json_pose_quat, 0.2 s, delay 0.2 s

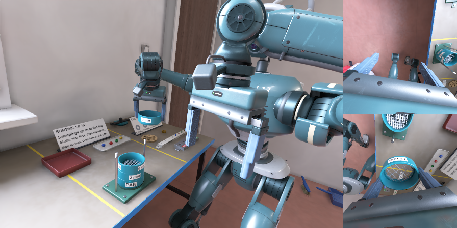R 330 -248 228, -18 -16 -97, 70 -72 -1, 91. L 455 149 292, 0 0 -100, 0 -100 0, 110. Base. Camera 707 311 439, -63 -72 -28, -77 63 10
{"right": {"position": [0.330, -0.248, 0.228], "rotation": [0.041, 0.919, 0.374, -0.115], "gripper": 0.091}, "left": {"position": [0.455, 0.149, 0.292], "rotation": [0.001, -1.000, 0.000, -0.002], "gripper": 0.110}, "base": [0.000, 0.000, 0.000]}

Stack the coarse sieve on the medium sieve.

{"right": {"position": [0.332, -0.247, 0.227], "rotation": [0.041, 0.919, 0.375, -0.117], "gripper": 0.086}, "left": {"position": [0.457, 0.151, 0.291], "rotation": [0.000, -1.000, 0.000, 0.000]}, "base": [0.057, 0.007, 0.134]}
